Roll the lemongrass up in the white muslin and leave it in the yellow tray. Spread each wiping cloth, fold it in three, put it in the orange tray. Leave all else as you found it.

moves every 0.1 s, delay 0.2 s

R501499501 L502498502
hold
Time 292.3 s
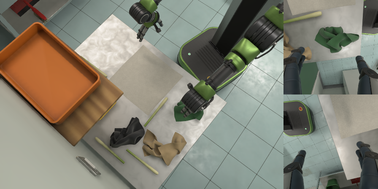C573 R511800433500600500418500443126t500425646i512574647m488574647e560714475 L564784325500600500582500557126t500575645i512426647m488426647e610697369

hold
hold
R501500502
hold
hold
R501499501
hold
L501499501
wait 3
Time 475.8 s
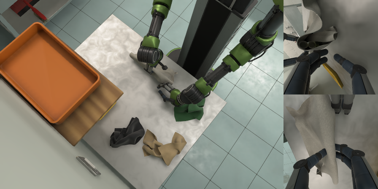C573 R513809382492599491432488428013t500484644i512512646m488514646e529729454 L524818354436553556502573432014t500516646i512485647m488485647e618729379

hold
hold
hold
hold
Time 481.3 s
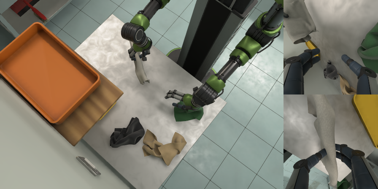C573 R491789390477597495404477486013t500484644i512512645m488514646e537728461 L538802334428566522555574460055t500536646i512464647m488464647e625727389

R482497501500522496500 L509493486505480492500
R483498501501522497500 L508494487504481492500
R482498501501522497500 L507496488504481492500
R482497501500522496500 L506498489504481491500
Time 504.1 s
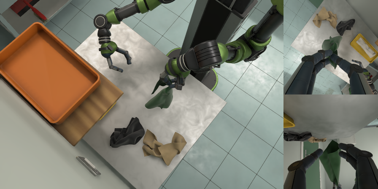C573 R477791378566547442566500575040t500471645i512528647m488528647e527730445 L528730333488598487401490511000t500508644i512496646m488497646e611730373

hold
L502500500
hold
hold
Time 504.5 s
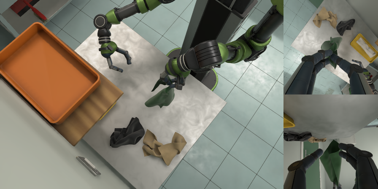C573 R477791378566547442566500575040t500471645i512528647m488528647e527730445 L528730333488598487401490512000t500508644i512496646m488497646e611730373

hold
hold
hold
hold
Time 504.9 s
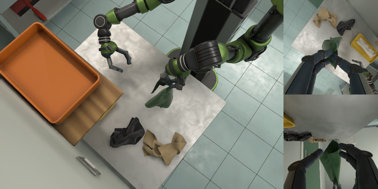C573 R477791378566547442566500575040t500471645i512528647m488528647e527730445 L528730333488598487401490512000t500508644i512496646m488497646e611730373

L501499501
hold
hold
hold
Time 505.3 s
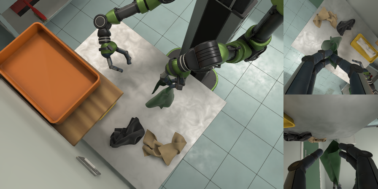C573 R477791378566547442566500575040t500471645i512528647m488528647e527730445 L528730333488598487401490512000t500508644i512496646m488497646e611730373

hold
hold
hold
hold
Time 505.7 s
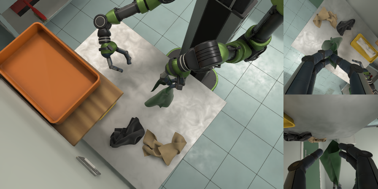C573 R477791378566547442566500575040t500471645i512528647m488528647e527730445 L528730333488598487401490512000t500508644i512496646m488497646e611730373

hold
hold
hold
hold
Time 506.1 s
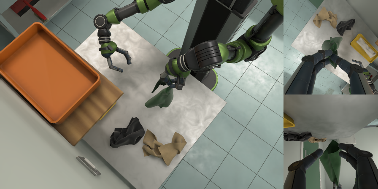C573 R477791378566547442566500575040t500471645i512528647m488528647e527730445 L528730333488598487401490512000t500508644i512496646m488497646e611730373

hold
hold
hold
hold
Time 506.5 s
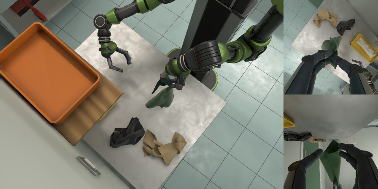C573 R477791378566547442566500575040t500471645i512528647m488528647e527730445 L528730333488598487401490512000t500508644i512496646m488497646e611730373

hold
hold
hold
hold
hold
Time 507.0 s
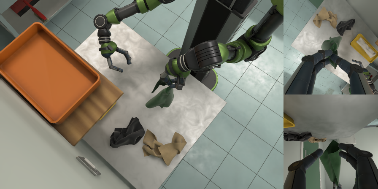C573 R477791378566547442566500575040t500471645i512528647m488528647e527730445 L528730333488598487401490512000t500508644i512496646m488497646e611730373

hold
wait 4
R503499500499499499500 L500500502499503500500
R505498499499498498500 L498501503499506500500
R507497497498497497500 L496501504499511500500
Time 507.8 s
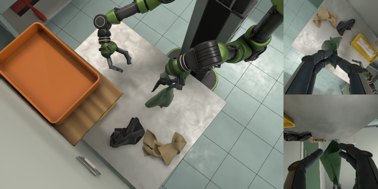C573 R477791378567547442566500575040t500471645i512528647m488528647e527730445 L528730333488598487401490512000t500508644i512496646m488497646e611730373

R509497496498496497500 L494501505498514500500
R511497496498495496500 L493501506498516500500
R511496496498495496500 L492502507498517501500
R511496496497495496500 L492502507498517501500
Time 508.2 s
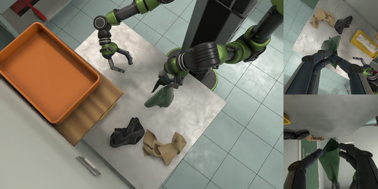C573 R480790377571543444562499578040t500471645i512528647m488528647e526730445 L526730335486598487404490527000t500508644i512496646m488497646e610730372

R512496496497494496500 L493502506498517501500
R512496496497494496500 L493502506498517500500
R511496495498495496500 L493502506498517500500
R511496495498495496500 L492502506498517500500
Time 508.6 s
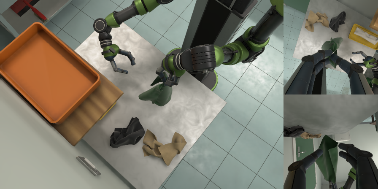C573 R483789375576538448557499582040t500471645i512528647m488528647e524730444 L523731337483598487412491546000t500508644i512496646m488497646e608730371

R511496495498495496500 L492502506498518501500
R511496496497495496500 L492502507498518501500
R512497496497495496500 L493502507498517501500
R512497496497495496500 L493502507498517500500
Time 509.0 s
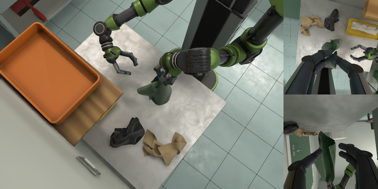C573 R487787373581533452552498586040t500471645i512528647m488528647e523730444 L519732339480597489424492564000t500508644i512496646m488497646e605730370

R511496496497495496500 L493502506498517500500
R511496496498494496500 L493502506498517500500
R511496495498494496500 L492502506498517500500
R512496495498495496500 L492501506498517501500
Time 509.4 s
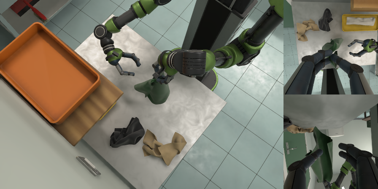C573 R491786372586527456546499589040t500471645i512528647m488528647e521729443 L517733341478597490438494579000t500508644i512496646m488497646e602729368

R512496496497495495500 L492502506498518501500
R512496496497495496500 L493502506498517500500
R511496496497495496500 L493502506498517500500
R509497496498496497500 L494501505499514500500
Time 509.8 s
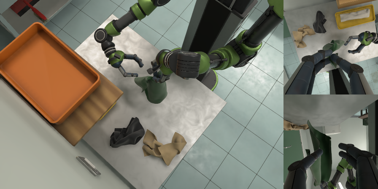C573 R495785370590521461540499592040t500471645i512528647m488528647e519729441 L513734343475597493456496590000t500508644i512496646m488497646e598729366

R507498497499497497500 L496501504499510500500
hold
L500500502500502500500
hold
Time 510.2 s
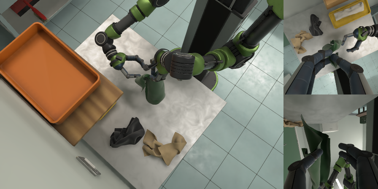C573 R497784369592517464536499593040t500471645i512528647m488528647e517729440 L511735344475597495468497595000t500508644i512496646m488497646e595728365

hold
hold
hold
hold
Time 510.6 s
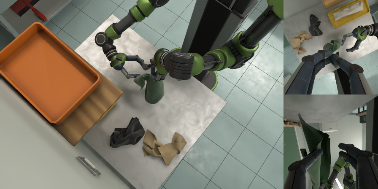C573 R497784369592517464536499593040t500471645i512528647m488528647e517729440 L511735345474597495469497595000t500508644i512496646m488497646e595728365

hold
hold
hold
L502499501
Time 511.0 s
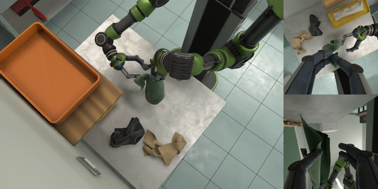C573 R497784369592517464536499593040t500471645i512528647m488528647e517729440 L511735345474597495469497595000t500508644i512496646m488497646e595728365

hold
hold
hold
hold
